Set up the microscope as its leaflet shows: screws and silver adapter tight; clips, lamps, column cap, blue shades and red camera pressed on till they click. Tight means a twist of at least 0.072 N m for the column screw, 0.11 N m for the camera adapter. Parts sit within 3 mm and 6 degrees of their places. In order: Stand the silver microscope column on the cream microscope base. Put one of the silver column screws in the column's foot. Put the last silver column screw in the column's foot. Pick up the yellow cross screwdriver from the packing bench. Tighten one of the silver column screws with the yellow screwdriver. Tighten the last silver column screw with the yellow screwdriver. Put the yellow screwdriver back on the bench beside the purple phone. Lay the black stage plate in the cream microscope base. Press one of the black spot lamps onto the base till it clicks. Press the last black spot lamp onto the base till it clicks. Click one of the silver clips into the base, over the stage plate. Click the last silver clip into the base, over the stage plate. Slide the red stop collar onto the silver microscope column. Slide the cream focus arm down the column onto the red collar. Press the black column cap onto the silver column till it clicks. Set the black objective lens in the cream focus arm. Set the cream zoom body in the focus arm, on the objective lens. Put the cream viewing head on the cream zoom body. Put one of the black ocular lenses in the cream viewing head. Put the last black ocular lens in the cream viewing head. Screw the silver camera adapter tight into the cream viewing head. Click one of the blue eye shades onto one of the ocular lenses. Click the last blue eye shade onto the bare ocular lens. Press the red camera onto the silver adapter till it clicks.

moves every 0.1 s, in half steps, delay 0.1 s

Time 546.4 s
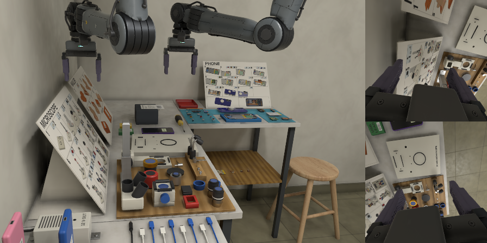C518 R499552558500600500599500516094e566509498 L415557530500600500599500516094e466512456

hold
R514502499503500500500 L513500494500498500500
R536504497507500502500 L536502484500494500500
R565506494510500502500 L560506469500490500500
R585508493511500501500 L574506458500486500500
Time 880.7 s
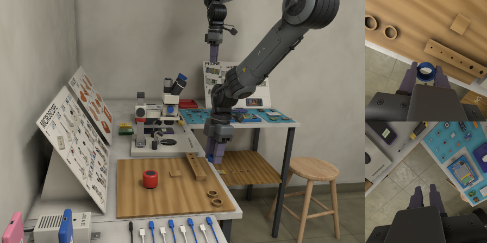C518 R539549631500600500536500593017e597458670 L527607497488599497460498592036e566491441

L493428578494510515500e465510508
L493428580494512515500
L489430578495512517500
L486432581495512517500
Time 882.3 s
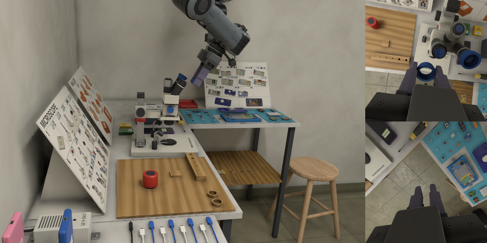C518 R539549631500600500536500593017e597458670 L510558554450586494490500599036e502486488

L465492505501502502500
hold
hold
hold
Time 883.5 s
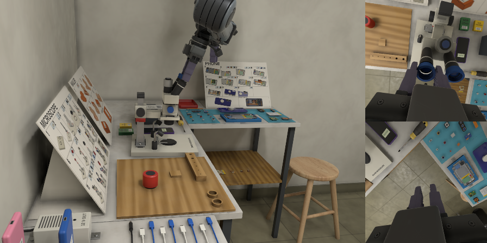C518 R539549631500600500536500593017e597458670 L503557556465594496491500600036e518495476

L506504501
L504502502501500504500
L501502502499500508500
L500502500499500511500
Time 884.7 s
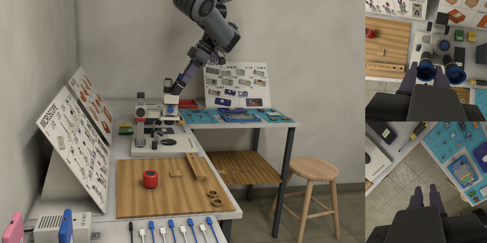C518 R539549631500600500536500593017e597458670 L503558556449586495491500600036e505488485

L497504500
L496508498
L496510498
L492512499
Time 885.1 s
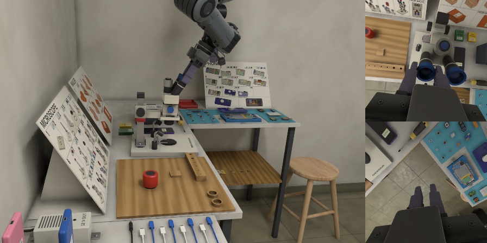C518 R539549631500600500536500593017e597458670 L502559556449586495491500600036e506489485

hold
hold
L493510498500500503500
hold
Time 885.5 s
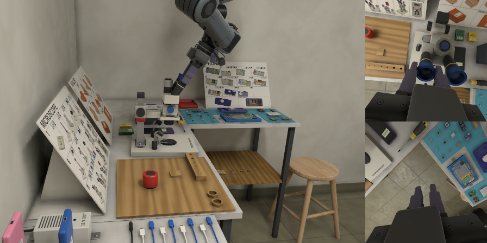C518 R539549631500600500536500593017e597458670 L502559556449586495491500600036e506489485

hold
L497504500
L500502500500500500510
L500502500500500500508
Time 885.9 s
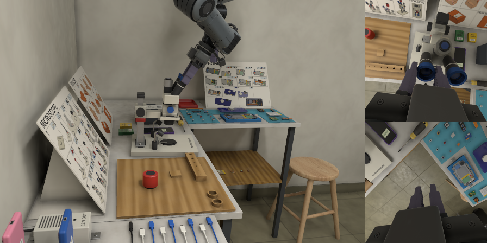C518 R539549631500600500536500593017e597458670 L502559556448585495491501600036e505489486

hold
hold
L500500500
hold
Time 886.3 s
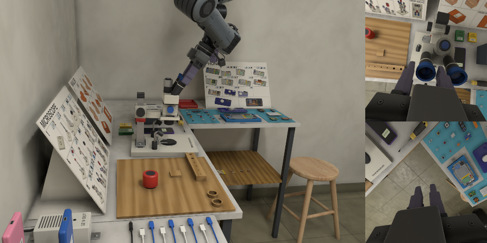C518 R539549631500600500536500593017e597458670 L502560556448585495491501600044e506489486

hold
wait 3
L513480503
L525464503
L537472504
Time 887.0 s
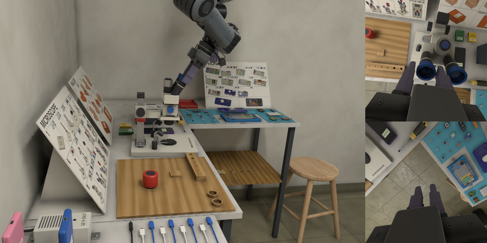C518 R539549631500600500536500593017e597458670 L504558556448585495491501600044e504487487

L544488497e490488519
L537496483500500497500e493494498
L519502464501498494500
L498508437499498493500
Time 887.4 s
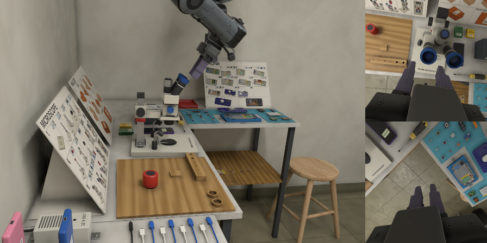C518 R539549631500600500536500593017e597457670 L512554554449586495491500600044e499483489

L484510417501498492514
L470512406502498490500
L467514408501498489500
L471516420500498490500
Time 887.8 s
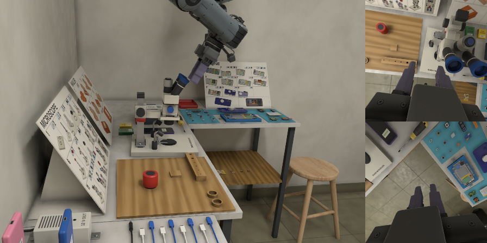C518 R539549631500600500536500593017e597457670 L508556536455589495489500599044e500483466

L475518435502498493500
L476520445502498496500
L476524448500498497500e607518413
L475528453500500497500e615510422
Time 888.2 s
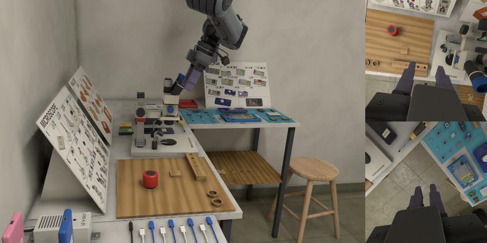C518 R539549631500600500536500593017e597457670 L503559523460592495488500599044e514487449

L476530452501500494500e606500434
L474538452e598496449
L469556446502498496500e601500472
L466570440502498493500e603506494
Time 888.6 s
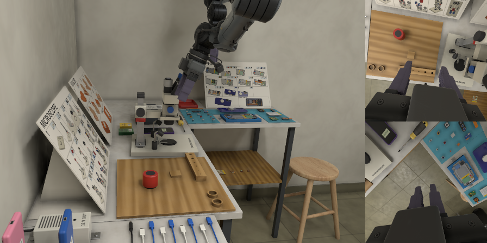C518 R539549631500600500536500593017e597458670 L497568511464593495487500599058e543488434

L465576438502498493500
L465578438502498493500
L465578441502498493500
L466576442501498494500
